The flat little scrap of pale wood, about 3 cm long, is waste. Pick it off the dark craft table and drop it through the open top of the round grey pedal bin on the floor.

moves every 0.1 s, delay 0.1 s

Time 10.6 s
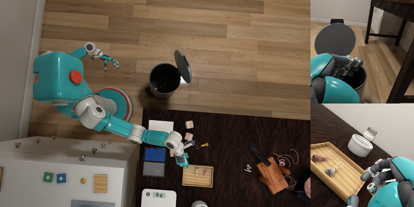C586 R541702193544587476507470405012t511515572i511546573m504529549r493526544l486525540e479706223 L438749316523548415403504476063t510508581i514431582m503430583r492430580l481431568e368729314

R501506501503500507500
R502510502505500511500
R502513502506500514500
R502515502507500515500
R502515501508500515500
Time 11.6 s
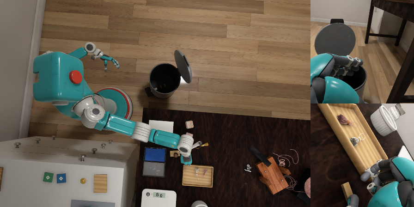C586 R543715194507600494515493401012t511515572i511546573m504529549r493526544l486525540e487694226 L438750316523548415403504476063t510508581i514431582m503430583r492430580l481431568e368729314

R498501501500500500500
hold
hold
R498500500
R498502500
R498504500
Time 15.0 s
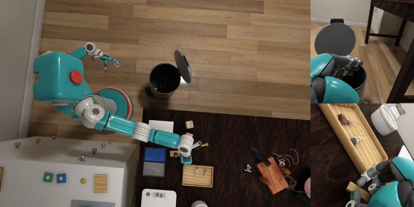C586 R543714194506600494515493401002t511521572i512537573m504529545r494527540l487525537e487693227 L438750316523548415403504476063t510508581i514431582m503430583r492430580l481431568e368729314

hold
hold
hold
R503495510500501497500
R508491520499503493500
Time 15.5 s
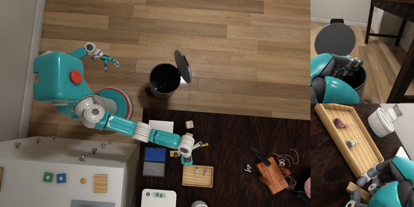C586 R543712195507600494515493401002t511521572i512537573m504529545r494527540l487525537e487692227 L438750316523548415403504476063t510508581i514431582m503430583r492430580l481431568e368729314

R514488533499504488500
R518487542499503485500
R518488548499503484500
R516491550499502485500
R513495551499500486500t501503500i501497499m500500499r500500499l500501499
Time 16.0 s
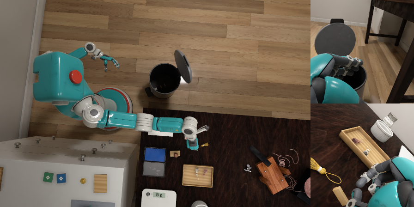C586 R553706215529595491507488401000t511524570i513534572m504529545r494527540l487525537e490692237 L438750316523548415403504476063t510508581i514431582m503430583r492430580l481431568e368729314

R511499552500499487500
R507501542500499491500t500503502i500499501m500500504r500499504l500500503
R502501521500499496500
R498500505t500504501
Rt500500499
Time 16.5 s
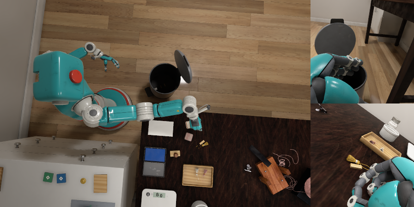C586 R558706234544589491506487401000t511526572i513534573m504528548r494526543l486526539e490691249 L438750316523548415403504476063t510508581i514431582m503430583r492430580l481431568e368729314

Rt500503498i500496498m500500499r500500499l500500499
R498499500t501502499i500498499
Rt509506500i499508505m499500505r500500501
Rt522516497i498530507m498511526r499501515l500499504
Rt527524490i501550498m497542534r497522534l497507522
Rt521529482i505548489m498565517r495557527l491531530
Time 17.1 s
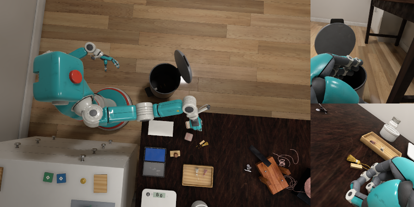C586 R558706234544590491506487401000t521532573i511544579m504529558r494525547l486525539e490692249 L438750316523548415403504476063t510508581i514431582m503430583r492430580l481431568e368729314

Rt506529478i506531484m500560493r496567503l487551515
Rt495520485i505512490l489545498
Rt496508493i502501499m501507495r500516491l495521492
Rt498499501i498491507m500492506r500500501l499506496
Rt498489507i494472516m500462513r501479512l500495503
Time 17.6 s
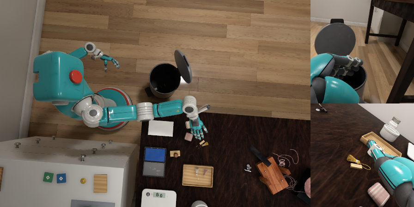C586 R558706234544590491506487401018t538567550i517591568m502598570r489594566l473575562e490692249 L438750316523548415403504476063t510508581i514431582m503430583r492430580l481431568e368729314

Rt492480509i495453514m501439495r503447505l506469507
Rt484473504i498454506m502445472r504439479l511452491
Rt481473497i500471500m501470469r503459466l510460474
Rt485481497i500489498m501492483l509482474
Rt491491498i500496499m500498495
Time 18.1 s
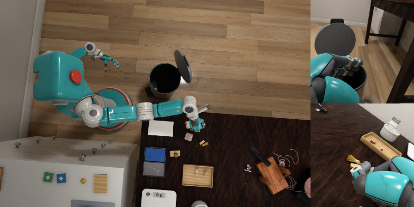C586 R558706234544590491506487401000t523540557i511538584m504530556r493528555l483528555e490692249 L438750316523548415403504476063t510508581i514431582m503430583r492430580l481431568e368729314

Rt496497499i500497499m500500496r500500496l501499496
R498499498500499500500t499499499l500500497
R499500494498496501500t499499499i500498499
R500500488497493503500t499499499
R501501482495489505500
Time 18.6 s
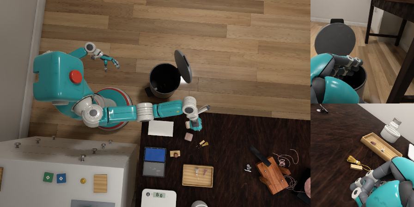C586 R558706233543590491509486401000t515530555i511532582m504529549r493527543l485525540e490692248 L438750316523548415403504476063t510508581i514431582m503430583r492430580l481431568e368729314

R502502478494486505500t499500499i499500500
R503503476493484506500i500499500
R503504477493484506500i500501500
R503506478493485506500
R503508479494486506500
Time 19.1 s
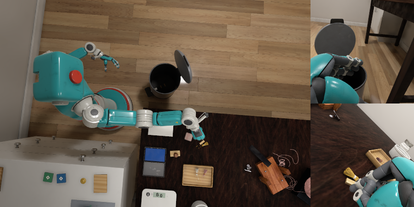C586 R560708222536593491535478409000t514529554i512530582m504529549r493527543l485525539e489695240 L438750316523548415403504476063t510508581i514431582m503430583r492430580l481431568e368729314

R502512480495488505500i499503501
R501514484497492503500
R500512490499496501500i500501500
R499508496
R498504499
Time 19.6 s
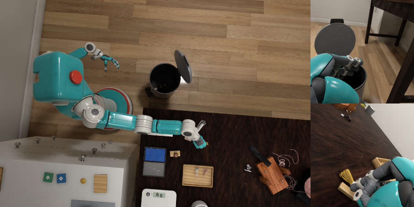C586 R562714213531595490552475418000t513529553i511531582m504529549r493527543l485525539e488695234 L438750316523548415403504476063t510508581i514431582m503430583r492430580l481431568e368729314

Ri499500500
Ri500499500
Ri500501500
R498499499
R499499497i500502501
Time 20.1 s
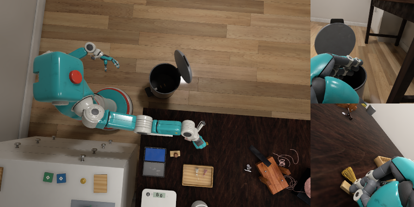C586 R563716213531595490552475419000t513529553i512529581m504529549r493527543l485525539e488695234 L438750316523548415403504476063t510508581i514431582m503430583r492430580l481431568e368729314

R500500496i500501500
R500500497
R499501499i500501500
Ri500499500
R497501502i500499500
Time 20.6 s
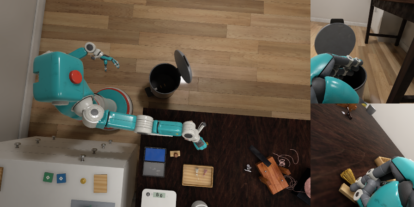C586 R564716212531595490552475418000t513529553i512531582m504529549r493527543l485525539e489693234 L438750316523548415403504476063t510508581i514431582m503430583r492430580l481431568e368729314

R496501505
R495501507i500501501
R494501510
R494501511
R494500512i499501500
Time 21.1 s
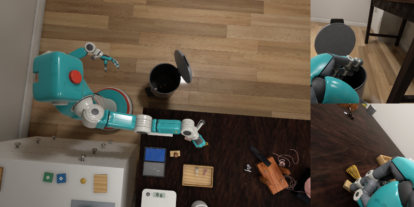C586 R562717215531594490552474418000t513529553i512532582m504529549r493527543l485525539e488696235 L438750316523548415403504476063t510508581i514431582m503430583r492430580l481431568e368729314

R495500511i499501500
R496500508i499500500
R496500505
Ri500501500
R497498501
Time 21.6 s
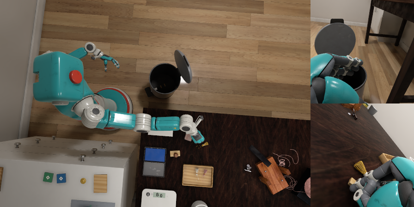C586 R561717219531595490552475419000t513529553i511531582m504529549r493527543l485525539e487699236 L438750316523548415403504476063t510508581i514431582m503430583r492430580l481431568e368729314

hold
hold
R498495499501499500500
R498492499503498500500
R498490497507497500500
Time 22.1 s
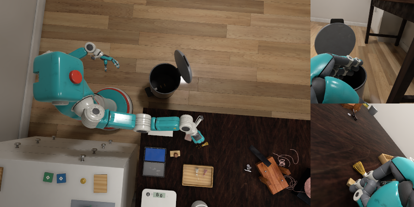C586 R561716219531595492553476419000t513529553i512530582m504529549r493527543l485525539e487699236 L438750316523548415403504476063t510508581i514431582m503430583r492430580l481431568e368729314

R499489495511495499500i500501500
R499491493512495499500
R499494492511495500500
R499497493508496500500
R499498495505497500500
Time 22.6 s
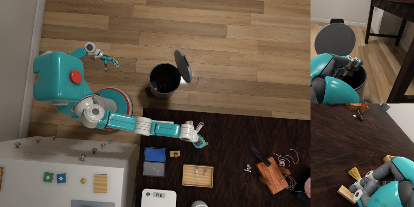C586 R561712217531594512560490420000t513529553i512529581m504529549r493527543l485525539e488696233 L438750316523548415403504476063t510508581i514431582m503430583r492430580l481431568e368729314

R499498498503499500500
hold
hold
Ri499503501
Rt500501503i498508502
Rt499493517i498520503
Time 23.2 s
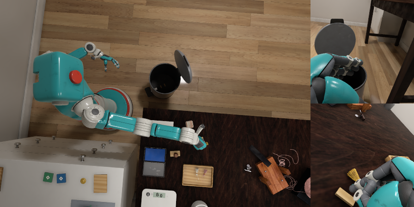C586 R562712216531594516561493421000t513529553i512530582m504529549r493527543l485525539e488695232 L438750316523548415403504476063t510508581i514431582m503430583r492430580l481431568e368729314

Rt497478526i498532501
Rt497468521i499533497
Rt498472510i500522495
Ri500512496l501501500
Rt500491500i501507497
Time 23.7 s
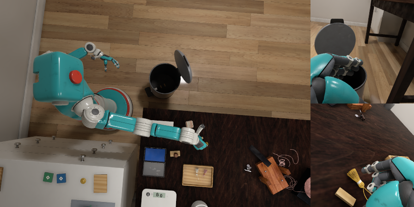C586 R562712216531594516561493421039t510498580i510566582m504529549r493527543l485525539e488695232 L438750316523548415403504476063t510508581i514431582m503430583r492430580l481431568e368729314

Ri501503499
Rt500499498i500497497
R497500500t500508494i500487492
R497502500t500511492
R498502501t499511494i500490495
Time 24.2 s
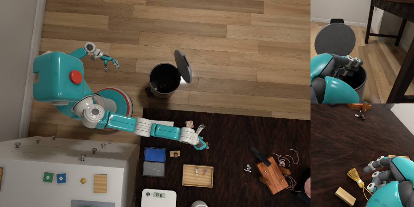C586 R561712216531594516561493421036t510498577i510560576m504529549r493527543l486526539e488695232 L438750316523548415403504476063t510508581i514431582m503430583r492430580l481431568e368729314

R498502501t500510497i501491499
R498502501t501513499i501489500
Rt500503499i500498499
R498501501t500501500i500496500
R498502501t500501500i500499500
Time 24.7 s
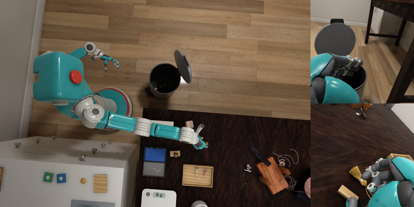C586 R562714216531594516561493421017t510512572i511549573m504529549r493527543l486526539e488696232 L438750316523548415403504476063t510508581i514431582m503430583r492430580l481431568e368729314

R498502501t500499500i501495499m500500499r500500499l500500499
R498502501t500503500i500498500m500500501r501500500l500499500
Ri500498500m500500501
R498501500500501500500t500506499i500497499m500500499r500500499l500500499
R498502501t500501500i500499500m500500499r499500500l500501500
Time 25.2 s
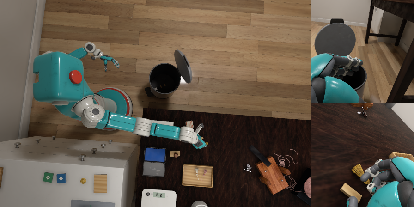C586 R562715216531594516560493421013t510514572i511545573m504529549r494527543l486525539e487696232 L438750316523548415403504476063t510508581i514431582m503430583r492430580l481431568e368729314

R498502501t500503499i500497499m500500499r500500499l500501499
R497503500t501500500i500502501m500500501r500500501l500500501
R497504500
R498504500
R498504500
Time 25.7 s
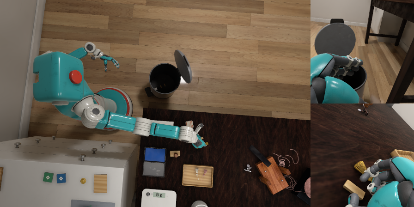C586 R561717217531594516560494420011t511516572i511545573m504529549r494527543l486526539e487697232 L438750316523548415403504476063t510508581i514431582m503430583r492430580l481431568e368729314

R498504500
R498505500
R498505500
R498504500
R498499500
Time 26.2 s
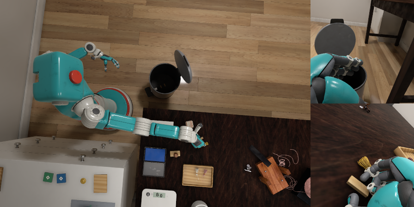C586 R561720216531594515560493420011t512516571i511545573m504529549r493527544l486526539e487698232 L438750316523548415403504476063t510508581i514431582m503430583r492430580l481431568e368729314

Rt499500501
hold
Rt499500501
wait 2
Rt499504500i500495500
hold
Rt500504500i501495500
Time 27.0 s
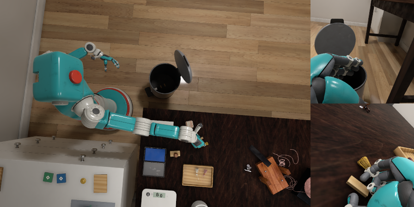C586 R561720216531594516560494420011t512517572i511545573m504529549r493527544l486526539e487698232 L438750316523548415403504476063t510508581i514431582m503430583r492430580l481431568e368729314

Rt500503500i501495500
Ri500495500
Rt500502500i500495500
Rt500500499i500498499
Rt500502498i501497497m500500498r500500499l501500499
